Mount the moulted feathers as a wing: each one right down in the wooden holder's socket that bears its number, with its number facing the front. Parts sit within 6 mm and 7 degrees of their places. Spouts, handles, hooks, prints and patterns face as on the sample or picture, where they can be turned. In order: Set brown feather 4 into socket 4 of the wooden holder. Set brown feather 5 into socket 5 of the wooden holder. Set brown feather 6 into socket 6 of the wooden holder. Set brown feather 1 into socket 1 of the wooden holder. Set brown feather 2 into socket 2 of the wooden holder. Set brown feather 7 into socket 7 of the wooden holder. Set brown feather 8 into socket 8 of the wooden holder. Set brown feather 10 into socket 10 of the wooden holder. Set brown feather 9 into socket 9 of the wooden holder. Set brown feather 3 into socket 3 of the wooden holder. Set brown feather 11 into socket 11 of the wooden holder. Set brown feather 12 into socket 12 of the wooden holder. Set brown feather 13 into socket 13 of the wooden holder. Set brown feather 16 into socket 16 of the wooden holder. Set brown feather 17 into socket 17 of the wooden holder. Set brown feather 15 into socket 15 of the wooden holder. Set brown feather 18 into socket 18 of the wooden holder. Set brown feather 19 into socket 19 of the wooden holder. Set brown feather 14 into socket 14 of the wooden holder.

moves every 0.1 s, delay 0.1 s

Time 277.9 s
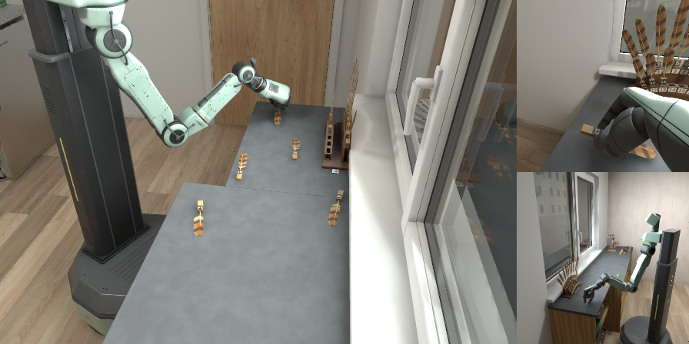C535 R527710669512584553598497483002t519541648i522570650m509552578r487550569e424708603

R515480460490483484500
R515483461487481483500m500501499r500502499
R513487464486481482500
R512489466485482482500
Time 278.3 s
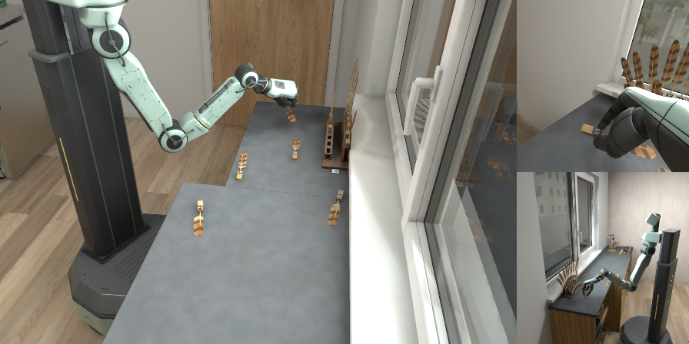C535 R533702652521589541595471513002t519541648i522570650m509554576r487552567e425709596

R511490468484483481500
R510490469484484480500
R509492469484485480500
R509492469484486479500
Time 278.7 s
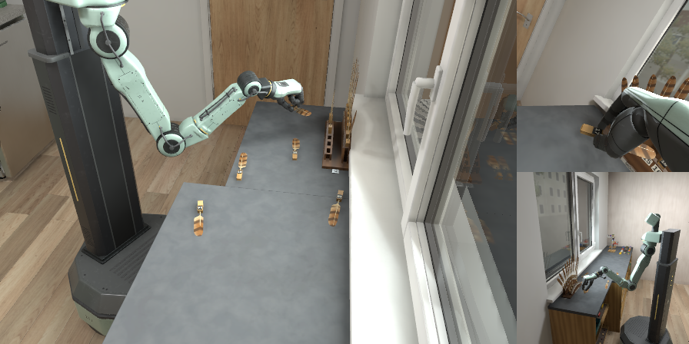C535 R539698637539588527576452544002t520541648i522570650m509554576r487552567e425709591

R509493469484487479500
R509494469483489479500
R509495469483490479500
R509495469483491479500
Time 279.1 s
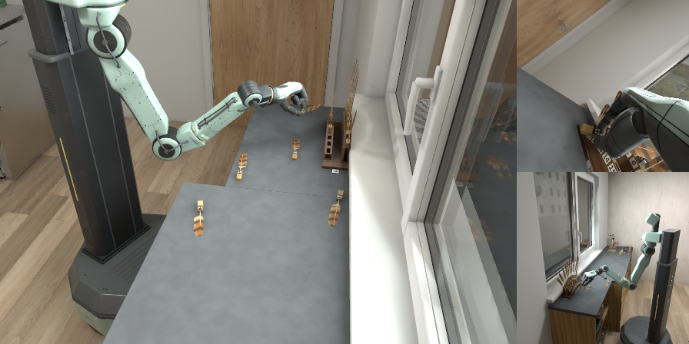C535 R544695623563576515549446569002t520541648i522570650m509554576r487552567e423710586

R510495468483493479500
R511496467483495479500
R514496465483497479500
R516497463483498480500
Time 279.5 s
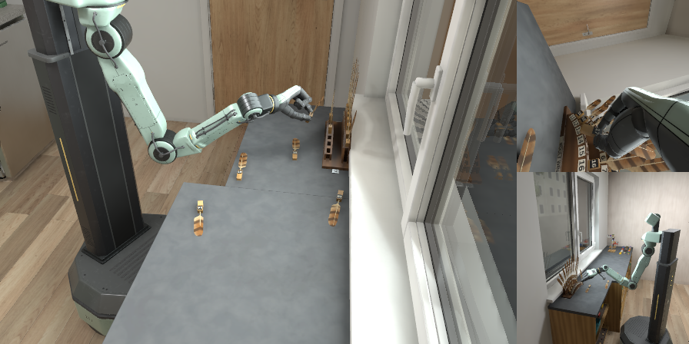C535 R551691606585552503524456586002t520541648i522570650m509554576r487552567e421711582

R519499462484499482500
R522503466488501488500
R523507475492501494500
R518508487496501499500
